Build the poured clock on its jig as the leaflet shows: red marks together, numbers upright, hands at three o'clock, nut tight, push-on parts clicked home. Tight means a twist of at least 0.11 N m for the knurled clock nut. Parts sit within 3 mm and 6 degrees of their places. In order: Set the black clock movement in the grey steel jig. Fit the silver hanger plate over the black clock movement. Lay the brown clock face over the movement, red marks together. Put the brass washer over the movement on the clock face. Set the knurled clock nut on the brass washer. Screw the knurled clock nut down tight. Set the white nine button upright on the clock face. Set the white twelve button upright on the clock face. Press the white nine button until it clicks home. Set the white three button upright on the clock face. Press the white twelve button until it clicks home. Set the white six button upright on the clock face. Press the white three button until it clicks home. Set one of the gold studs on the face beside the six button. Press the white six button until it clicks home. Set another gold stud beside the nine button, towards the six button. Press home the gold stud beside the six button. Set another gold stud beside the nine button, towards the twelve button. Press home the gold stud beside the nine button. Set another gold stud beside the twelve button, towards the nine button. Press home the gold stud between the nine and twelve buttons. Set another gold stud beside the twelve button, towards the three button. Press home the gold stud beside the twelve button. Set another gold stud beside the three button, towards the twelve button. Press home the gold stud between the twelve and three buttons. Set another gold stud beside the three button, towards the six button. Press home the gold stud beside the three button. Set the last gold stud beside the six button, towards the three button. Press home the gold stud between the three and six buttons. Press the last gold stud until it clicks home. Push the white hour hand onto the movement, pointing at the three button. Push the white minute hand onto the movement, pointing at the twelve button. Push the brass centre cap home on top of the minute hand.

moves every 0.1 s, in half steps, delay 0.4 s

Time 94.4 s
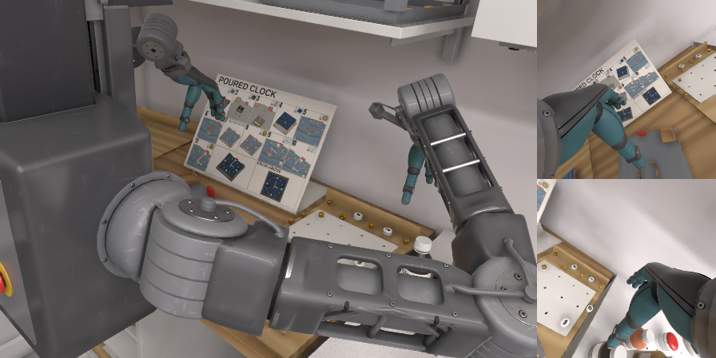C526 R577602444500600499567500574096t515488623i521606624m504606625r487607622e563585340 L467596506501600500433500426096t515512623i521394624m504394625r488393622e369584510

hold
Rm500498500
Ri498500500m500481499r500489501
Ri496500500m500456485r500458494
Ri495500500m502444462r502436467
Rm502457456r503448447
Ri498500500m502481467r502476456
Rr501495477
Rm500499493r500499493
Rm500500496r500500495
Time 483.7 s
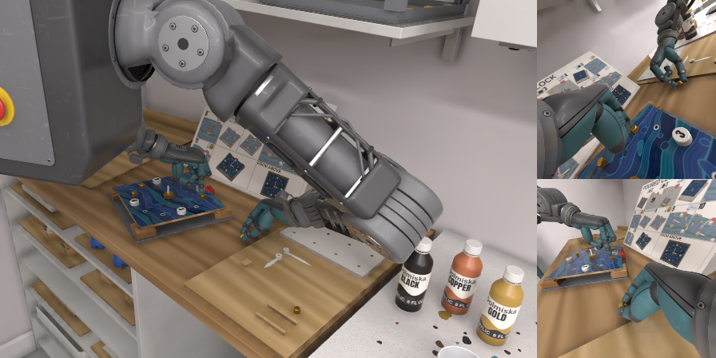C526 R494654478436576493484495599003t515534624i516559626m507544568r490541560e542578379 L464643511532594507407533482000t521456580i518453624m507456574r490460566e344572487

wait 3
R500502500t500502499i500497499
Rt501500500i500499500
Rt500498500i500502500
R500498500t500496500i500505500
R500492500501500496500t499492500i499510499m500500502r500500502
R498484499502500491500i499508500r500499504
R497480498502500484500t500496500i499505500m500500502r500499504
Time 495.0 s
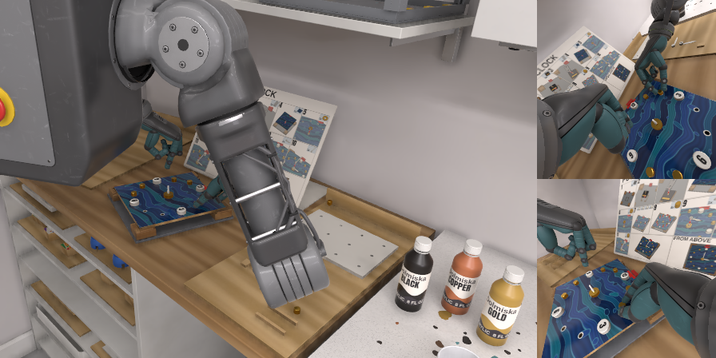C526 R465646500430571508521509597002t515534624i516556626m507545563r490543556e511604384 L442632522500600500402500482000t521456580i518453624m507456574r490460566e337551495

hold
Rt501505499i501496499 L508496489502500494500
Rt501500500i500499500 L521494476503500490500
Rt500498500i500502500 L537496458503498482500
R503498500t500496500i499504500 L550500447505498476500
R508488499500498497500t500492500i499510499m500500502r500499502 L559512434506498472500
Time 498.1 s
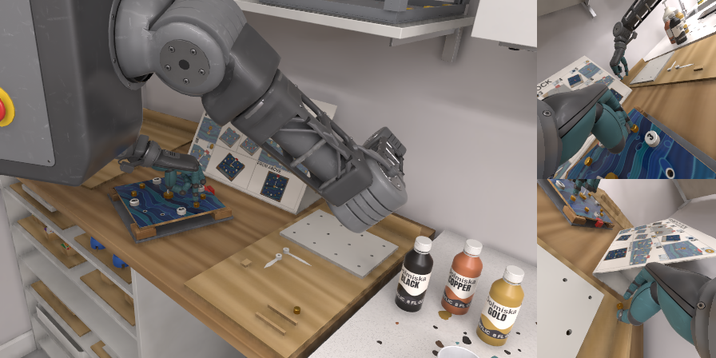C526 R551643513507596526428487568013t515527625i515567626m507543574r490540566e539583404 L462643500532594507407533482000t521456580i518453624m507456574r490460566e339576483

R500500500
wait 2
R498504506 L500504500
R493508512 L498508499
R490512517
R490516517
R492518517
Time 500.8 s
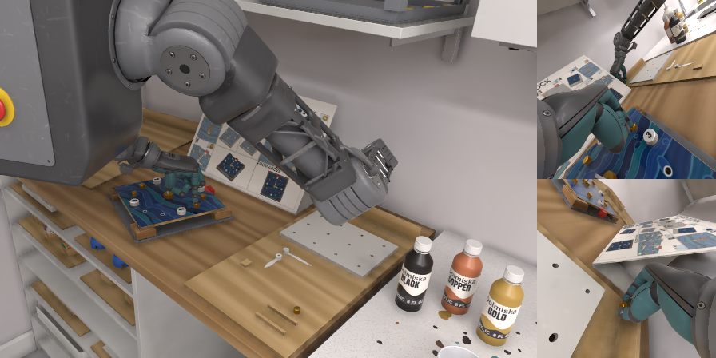C526 R549652519508596528426487566004t515532625i516560626m507543574r490540566e534586412 L462644500532594507407533482000t521456580i518453624m507456574r490460566e339577483

Rt501511497i501492498m500500497r500500497
Rm500500497r500500497
Ri502491497m500500497
R500498500i502490497m500500497r500500497 L500502500
R500488500m500500497r500501497 L498508499
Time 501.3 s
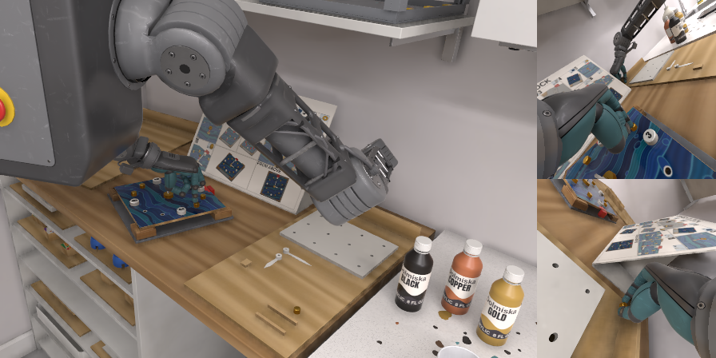C526 R549652519508596528426487566002t515533624i516557625m507544572r490540564e534586412 L462644500532594507407533482000t521456580i518453624m507456574r490460566e339577483

R500478497m500500497 L497514498
R500470490500502500500m500500497r500501497 L495522496
R498466479500504500500 L489532494i499499500
R496466465500508500500m500501498r500501498 L485542494
R492466454499510502500 L483546492
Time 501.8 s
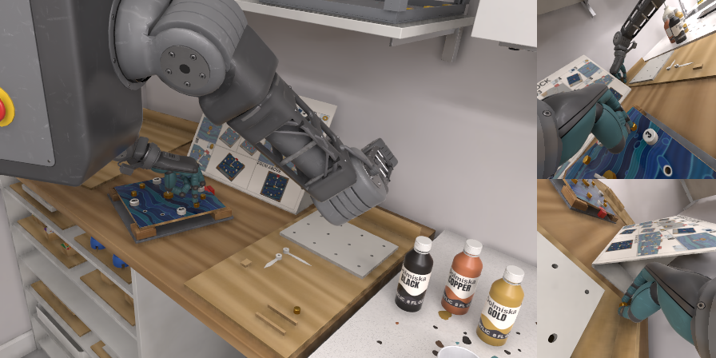C526 R549651519508596528426487566002t515534624i517557626m507544567r490540559e534585412 L462644500532594507407533482000t521456580i518452624m507456574r490460566e339577483

R484472445499512502500 L483548492
R474474441500514500500 L485546494i499498501
R461480438500516500500e524474418 L491536496
R452482441500516500500 L497526498
R439486444500516500500 L504512501i500502499
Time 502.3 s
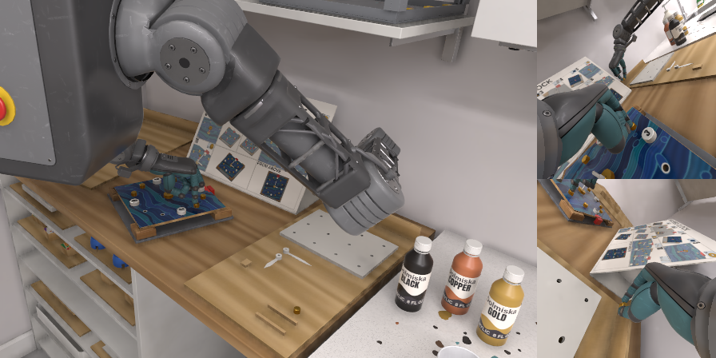C526 R548642513509596527430487570002t515534624i517557626m507545564r490542556e539583401 L461645500535593507408536483000t521456580i517451625m507456574r490460566e338578481

R427490448500518500500 L508500503i500502499
R413494453499518502500e485502444 L506492502i500503499
R404494458500518503500e463528450 L502482501i500503499
R394498465500518503500 L493468502499500502500
R389500472500518500500 L481462506499500504500i500499500
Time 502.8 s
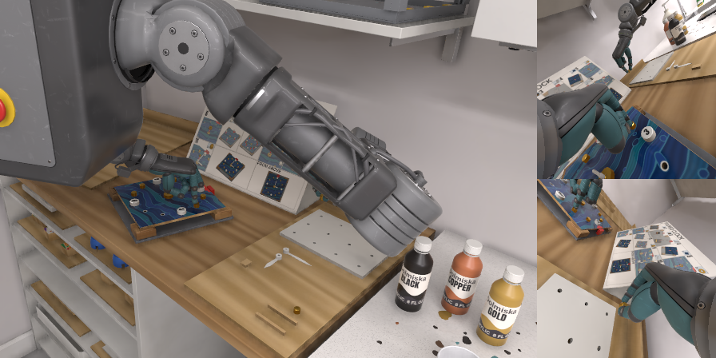C526 R538637499514596526440487579002t515534624i517557626m507545564r490542556e543577381 L461645500534594507408535482000t521456580i517450625m507456574r490460566e338577482

R387502481500516500500 L460460510497500510500i500499501
R386504485500516500500 L438462516498500516500i500500501
R386506489498514499500 L419468522496502519500
R385506494498514499500 L408476523495502524500i499500500e452414521
R385506497500514500500e386554502 L405484524495502524500i500499500e455418514
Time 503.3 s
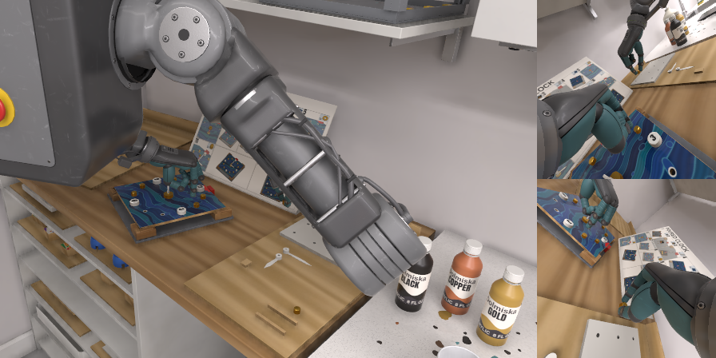C526 R513636489517596524453486587002t515534624i517557626m507545564r490542556e533585369 L460639501531595506407532482000t521456580i517454624m507456574r490460566e337574484

R384508498500512500500e383546503 L409490522495502524500
R384510498500510500500 L418496519494502521500
R388510503501510498500 L435498516495500516500
R391512506500510500500e432520524 L453502512496500512500i500498501
R395516507500510500500e473514540 L467504508498500509500
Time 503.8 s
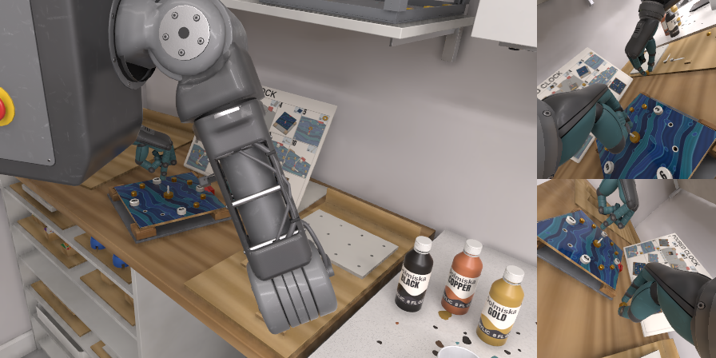C526 R484636486519596521466487593002t515534624i517557626m507545564r490542556e507601368 L440632506514599504403515482000t521456580i517453624m507456574r490460566e325555489

R414516508501508498500e500512547
R429516504500506500500e506508545 L496500502i499499500
R450518503500504500500e510506537
R470518503t502510498m500500499r500501500e503502522
R486512502e498502509
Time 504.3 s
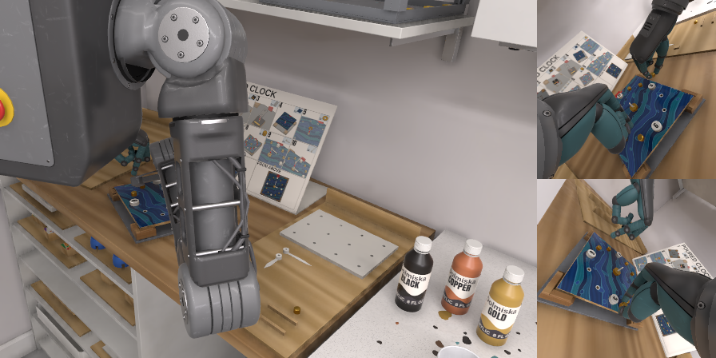C526 R455639487521596519474486596002t515534624i517557626m507545564r490542556e487608373 L423632510501600500402501482000t521456580i518453624m507456574r490460566e318547488

R493504500499500502500e498500503
hold
hold
hold
hold
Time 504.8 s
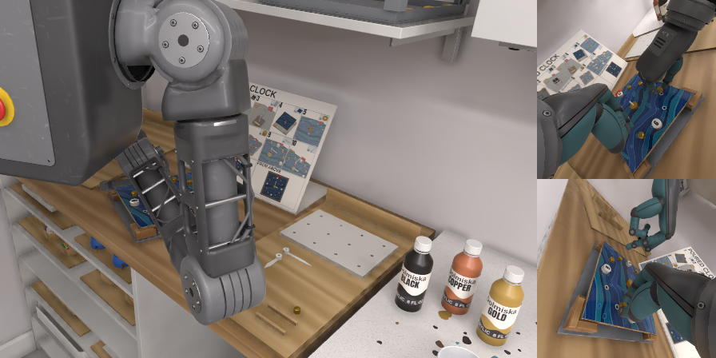C526 R443643488523596519478486597002t516534625i517557626m507545563r490543556e487609380 L423632510500600500402501482000t521456580i518454624m507456574r490460566e318547488

hold
R502504501
R500506503
R499508502
R499508502
R500508500
hold
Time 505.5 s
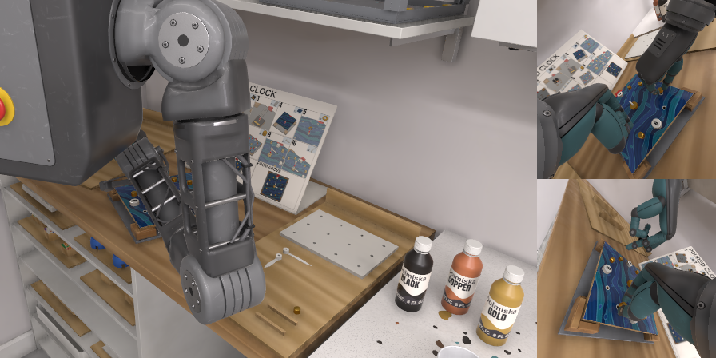C526 R443644488522596518478487597002t516534625i517557626m507545563r490543556e488609380 L423632510501600500402501482000t521456580i518454624m507456574r490460566e318547488

R500502500
hold
hold
hold
hold
hold
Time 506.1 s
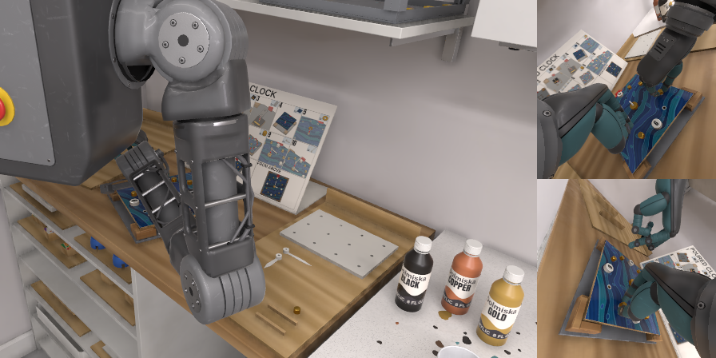C526 R443645489522596518478487597002t516534625i517557626m507545563r490543556e487609380 L423632510501600500402501482000t521456580i518454624m507456574r490460566e318547488

hold
Rt501505499i500495499
R500502500t500501500i500499500
Rt500498500i500502500
R501498498t500496500i500504500
R503488500t500491499i499509499m500500502r500499502
R506472499m500497504r500499505
R516456499499498502500t499496499i499505499m500499507r500499505
R528446496498498503500t499500500m500500504r500499505
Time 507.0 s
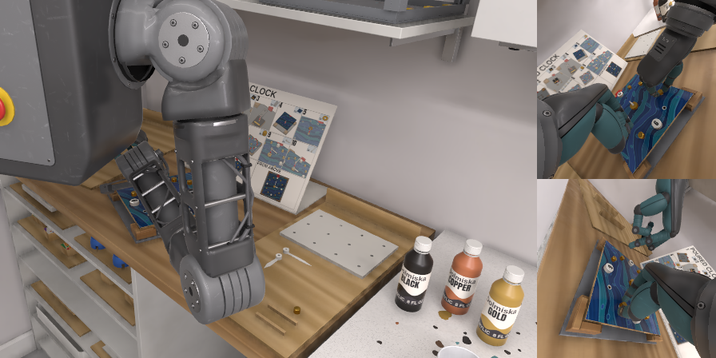C526 R443645489522596518478487597004t516533625i516559626m507545563r490543556e487609380 L423632510501600500402501482000t521456580i518454624m507456574r490460566e318547488

R552442494495498506500m499500505r500499505
R573444492491496508500i500499500m499500505r500499504
R592452491490494510500t500501500r500499503
R598464489489494512500
R601476488489494512500
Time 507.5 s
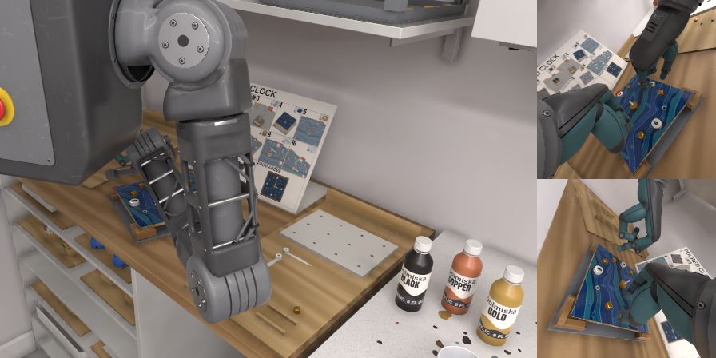C526 R447636488520596517477487597015t515526624i515567625m507544569r490541562e490609381 L423632510501600500402501482000t521456580i518454624m507456574r490460566e318547488

R604482488489494512500
R603486489489496512500m500500501
R598490489489496512500
R586496492490496510500
R570500493491496508500
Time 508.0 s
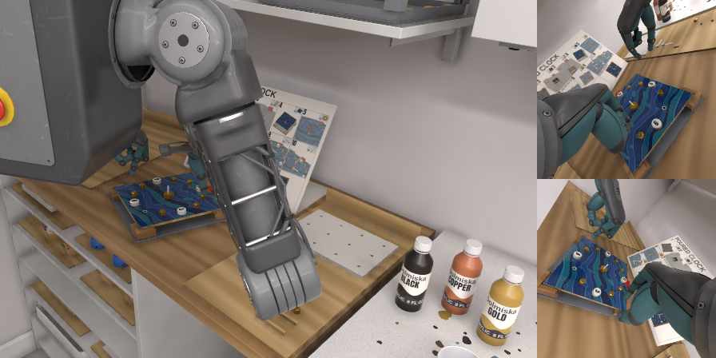C526 R471626485510599510473494596013t515527624i515567625m506543573r490540566e507604378 L423632510501600500402501482000t521456580i518454624m507456574r490460566e318547488

R552502494492496507500
R535502496
R520502497
hold
hold
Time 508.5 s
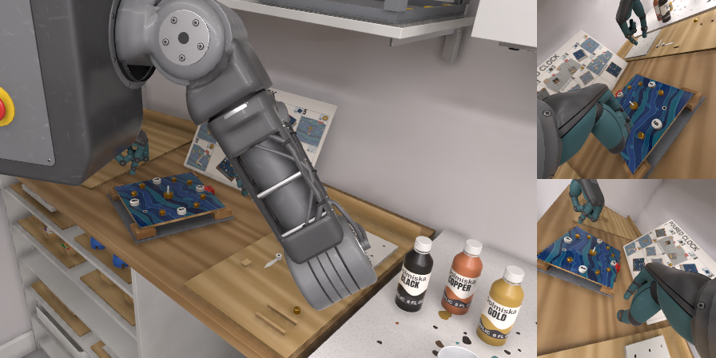C526 R492625482501600501470499595013t515527624i515567625m506543574r490540566e523595374 L423632510501600500402501482000t521456580i518454624m507456574r490460566e318547488

hold
B498497503
B493488512
B486475526
B478463540
B471454550
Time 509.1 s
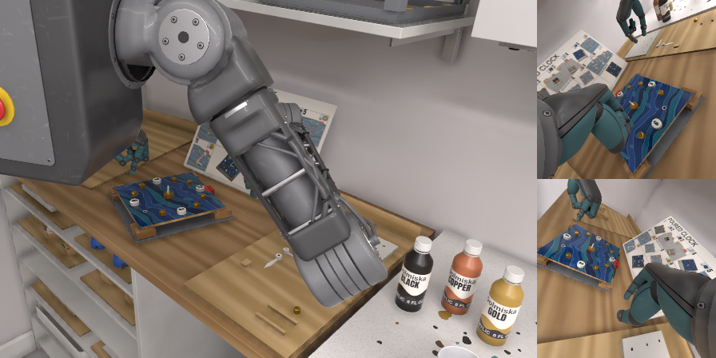C526 R496625481500600500469500595013t515527624i515567625m506543574r490540566e526592373 L423632510501600500402501482000t521456580i518454624m507456574r490460566e318547488

R500500497499500502500 B466449556
B463448557
B463452555
B465459550
R499500502 B471469541
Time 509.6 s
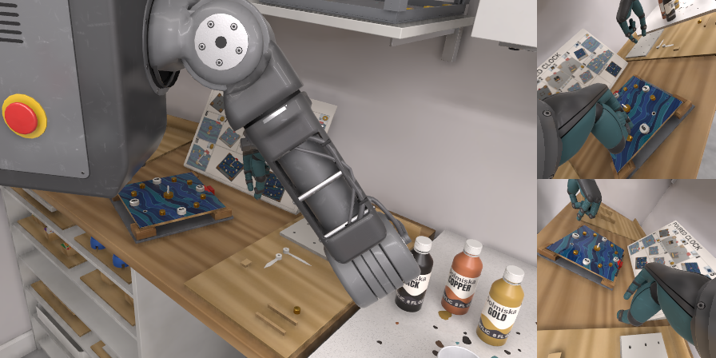C526 R498625478500600500460500591013t515527624i515567625m506543574r490540566e539592374 L422632500500600500404501472000t521456580i518454624m507456574r490460566e321547467

B479479528
B490490513
hold
hold
hold
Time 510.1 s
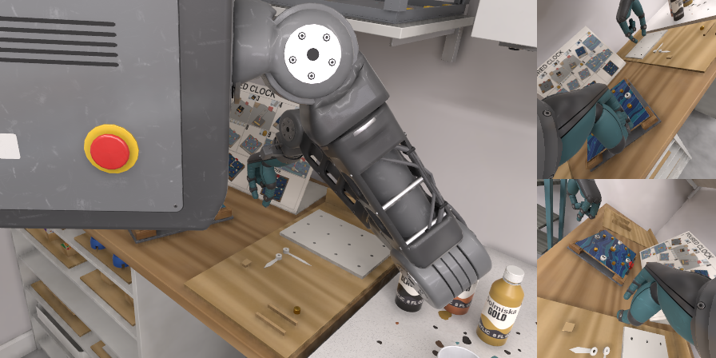C526 R502625470500600499443501582013t515527624i515567625m506543574r490540566e561592375 L423632477501600500411501454000t521456580i518454624m507456574r490460566e329547426

hold
hold
hold
R516498502 L510496507502500497500
R534496505500498500500 L521494516504500491500
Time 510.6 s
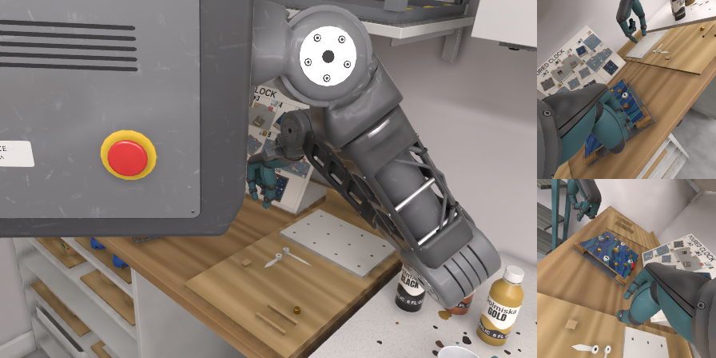C526 R501625469500600500442500581013t515527624i515567625m506543574r490540566e564592376 L423632474500600501412501452000t521456580i518454624m507456574r490460566e330547421

R558496509499496502500 L537496528509500484500
R575498513499496502500 L546502535511498478500
R594502515499496502500 L558514543515498474500
R605502516499494502500 L561526548516498472500
R614504518499494502500e527470488 L554540541515498476500
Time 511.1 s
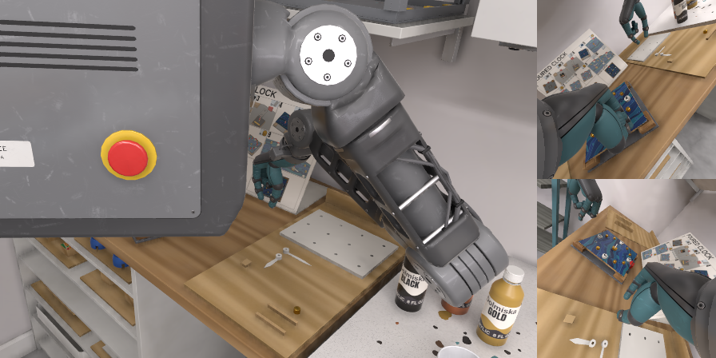C526 R506624470500600499441500581013t515527624i515567625m506543574r490540566e565591375 L426631476505600503412505452000t521456580i518454624m507456574r490460566e331548422

R614504521499494502500 L540548530510498483500
R611508518499494502500 L520546517507500490500
R613506519499494502500 L507536510504500495500
R612510517499496502500 L502520504
R611512518497496500500
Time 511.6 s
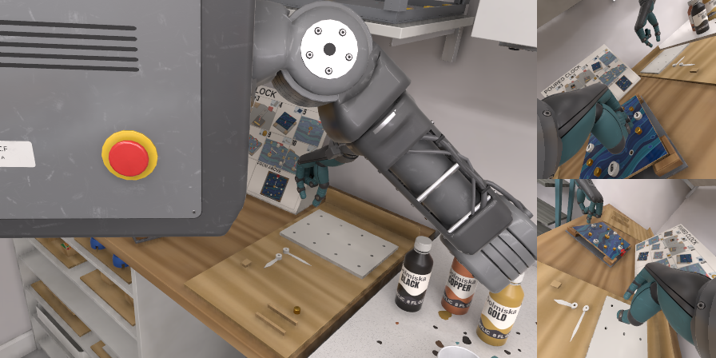C526 R532625474498600498437500578013t515527624i515567625m506543574r490540566e574582372 L441637487525596514416529453000t521456580i518454624m507456574r490460566e339557426

R610514517497494500500
R608514519499494502500
R602516517499494502500
R595518516
R586518515498496499500
